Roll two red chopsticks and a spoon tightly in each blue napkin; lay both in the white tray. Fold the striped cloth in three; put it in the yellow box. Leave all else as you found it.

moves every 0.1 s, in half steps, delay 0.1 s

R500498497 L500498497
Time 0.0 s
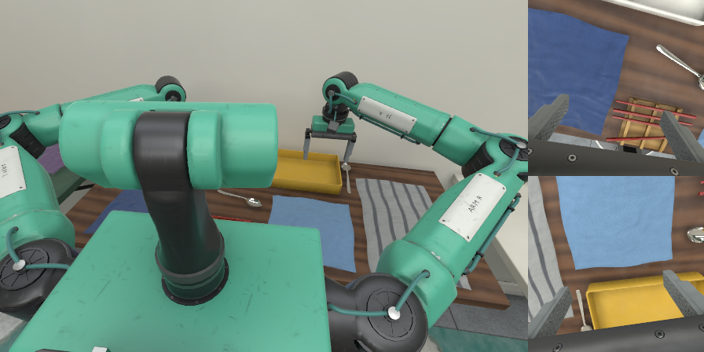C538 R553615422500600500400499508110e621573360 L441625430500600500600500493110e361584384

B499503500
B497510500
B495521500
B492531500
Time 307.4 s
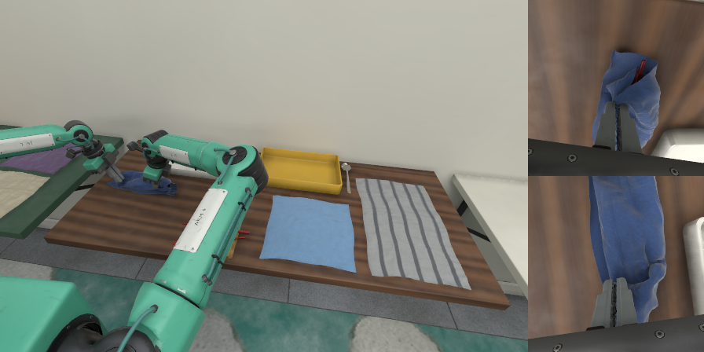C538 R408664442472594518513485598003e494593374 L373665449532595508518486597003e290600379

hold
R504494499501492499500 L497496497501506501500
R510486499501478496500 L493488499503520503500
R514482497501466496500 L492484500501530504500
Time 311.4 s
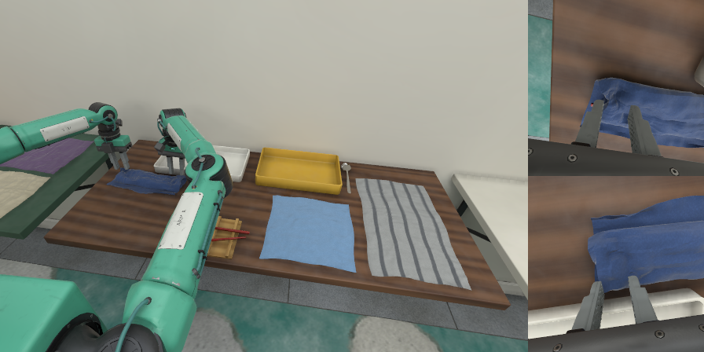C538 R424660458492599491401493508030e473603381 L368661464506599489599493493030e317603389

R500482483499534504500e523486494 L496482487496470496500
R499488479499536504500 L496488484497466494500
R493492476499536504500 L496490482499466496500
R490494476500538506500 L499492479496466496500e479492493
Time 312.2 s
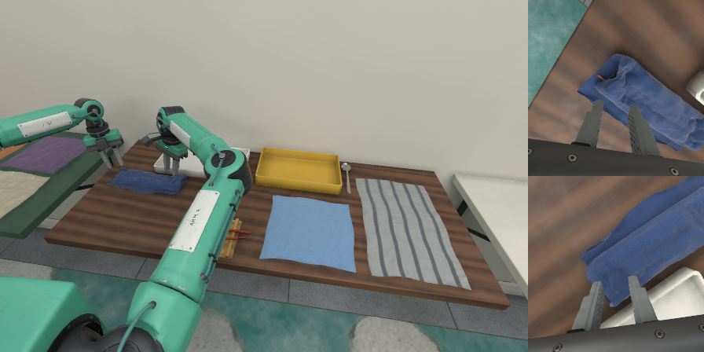C538 R421655451481598495418487556030e486598377 L367656458517598491592487538030e305599385

R486502480499538504500 L503500480497466497500
R487502482500536506500 L503502480497468494500
R486504483499536507500 L504504482497468494500
R486506483497536506500e511496494 L506506483496466496500
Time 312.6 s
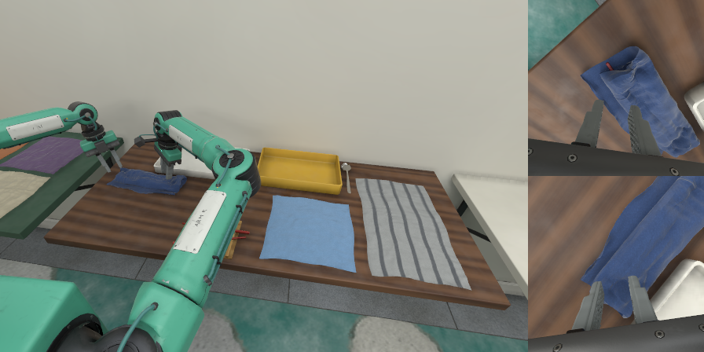C538 R418655447477597501439485577030e491597375 L368656454522597494578486561030e299599383

R486506483499538504500e507490496 L507508484496466496500
R486506486499538504500 L507508484499466496500
R484508487499536507500 L509510486499468496500
R486510489499536507500 L509510489497468494500
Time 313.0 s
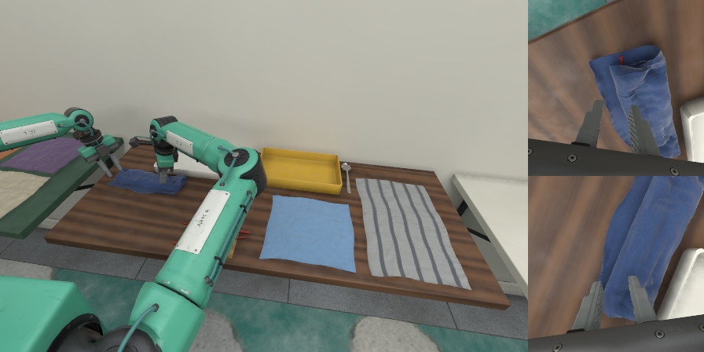C538 R414657444474596506464484592030e494595374 L369658451527596498559485579030e294599381

R486512491499538504500 L510512490496466496500
R486512491499538504500 L510512493496466496500
R484512493499536504500 L510512496499466496500e500496500
R486514497500536506500 L510512496499468496500
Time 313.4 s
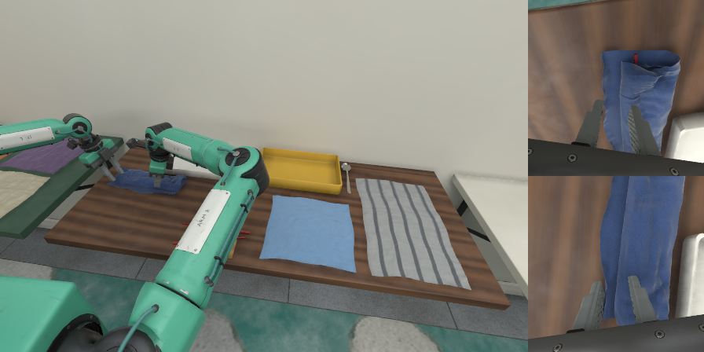C538 R411660442473595513492485598030e495594373 L371661449530595503536486592030e291600380

R490512499500530506500 L510508496499474496500
L506504497499486499500
R500498497500504500500
hold
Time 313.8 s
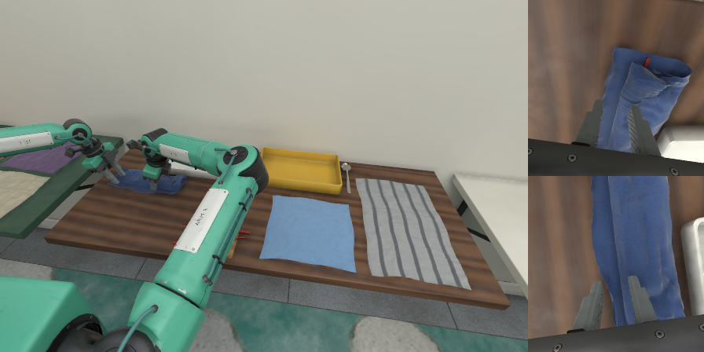C538 R409663442472594518513485598030e494593374 L373664449531595508518486597030e290599379

hold
R501498499500500500470 L500498497500500500470
hold
hold
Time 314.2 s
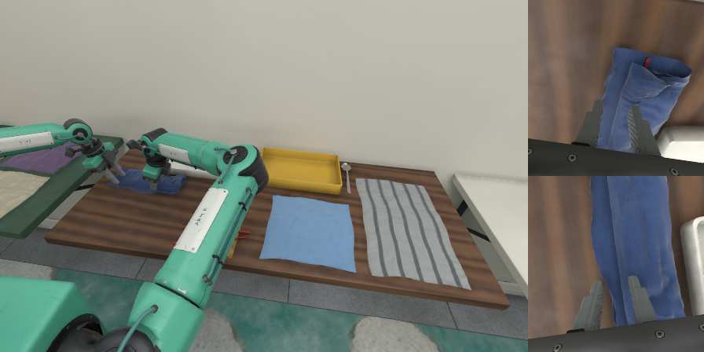C538 R409663442473595518514485598030e494592373 L373664449531595508518486597029e290599379

hold
L501498499
hold
hold
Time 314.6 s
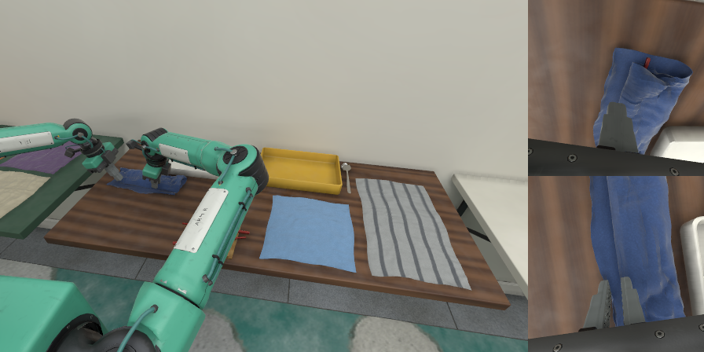C538 R409663442473595518513485598003e494592374 L373664449531595508518486597000e290599379

hold
R499506499 L501506499
R497522500500502500500 L501524499
R497532500 L501534499
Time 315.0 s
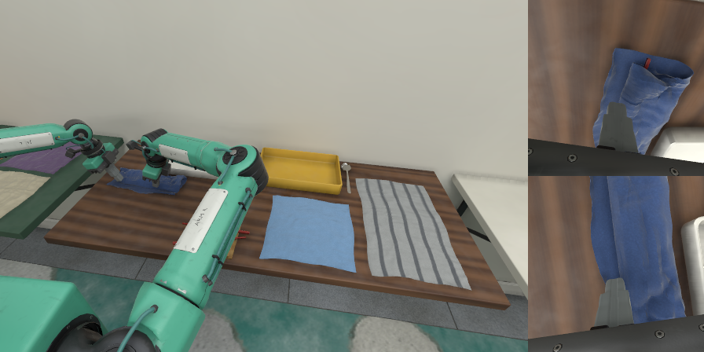C538 R408664442473595518514485598000e494593374 L373665449531595508518486597000e290599379

R499530499500502500500e492512506 L500530497
R501522496 L500520497
R501514496 L500514497
R501508499 L501508499
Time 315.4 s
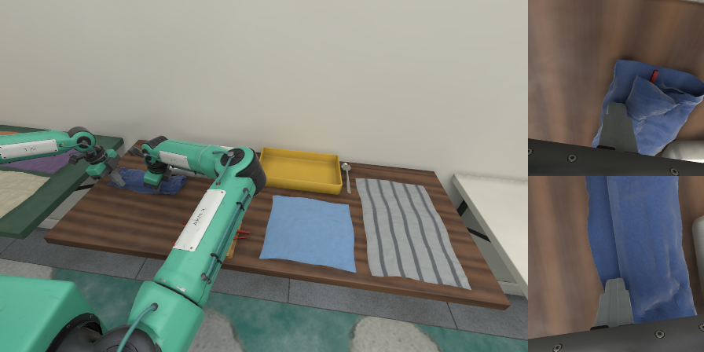C538 R408670442473595518515486598000e493595375 L373672449531595508518486597000e291602380

R501504499
hold
hold
R501500496500500500510 L500502497500500500510
L500502494
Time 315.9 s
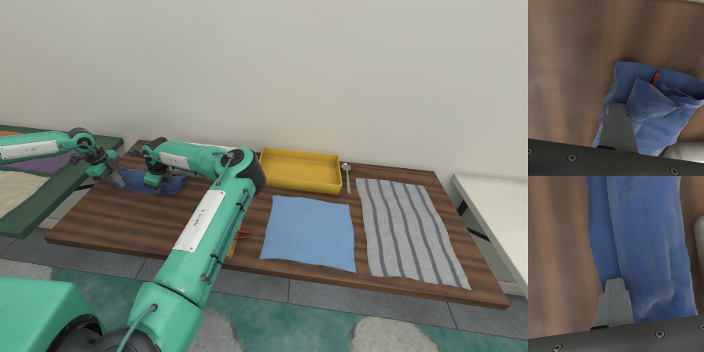C538 R408671442473595518515485598000e493596375 L373672449531595508518486597000e291603380

R500500494496500501500 L500502492496500501500
R500500492492500503505 L499502490492500503505
R500500492490500501500 L500502492490500501500
R500500492493500499505 L499504493493500501506
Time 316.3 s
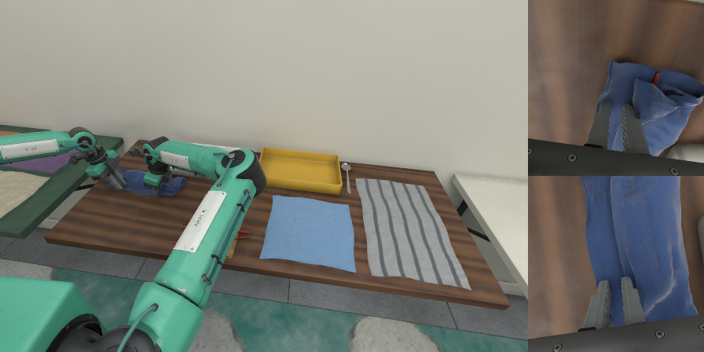C538 R408671441472595514515490598015e493596375 L373672448530595504518490598014e291603380

R500500492494500500500 L497502492496500501500
R500500492496500501506 L499502490496500501505
R500500492 L499502490
R500500492497500500505 L499502490497500500505
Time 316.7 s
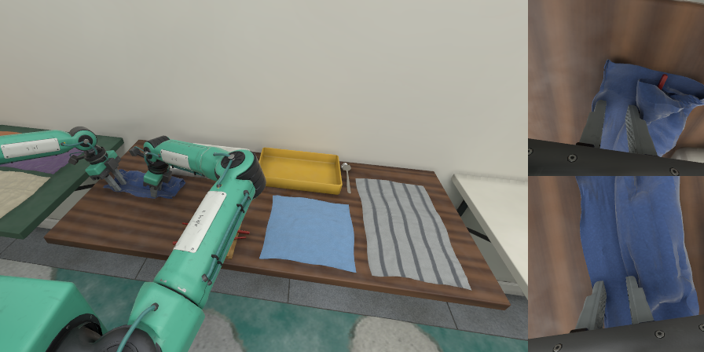C538 R408671440472595511515493599025e493597375 L372672447530595501518494598025e292603381

R500500492 L497502492497500500500
R499500493499500501505 L499504493499500501505
R500500494 L500502492499500501500
R500500494 L500502492
